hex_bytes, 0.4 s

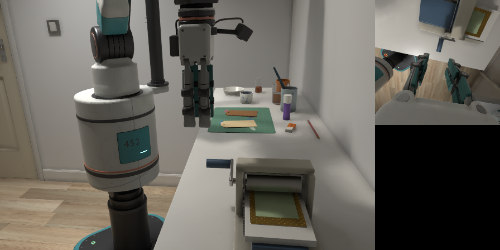R 15 169 576, 0 100 0, -17 0 -99, 50. Camera 361, -1 32 95, 100 4 0

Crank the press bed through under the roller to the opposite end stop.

done
